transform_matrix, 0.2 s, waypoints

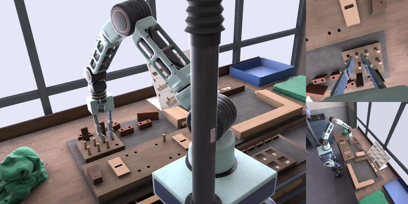R 539 113 100, 0 0 -100, 9 100 0, 28. Base. Camera -449 490 731, 76 -49 -43, -56 -82 -7
matrix: -0.996 0.091 0.003 0.539 0.091 0.996 -0.002 0.113 -0.003 -0.002 -1.000 0.100; gripper: 0.028
base: 0.000 0.000 0.000

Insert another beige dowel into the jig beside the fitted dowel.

matrix: -0.996 0.090 -0.011 0.539 0.090 0.996 -0.005 0.113 0.010 -0.006 -1.000 0.092
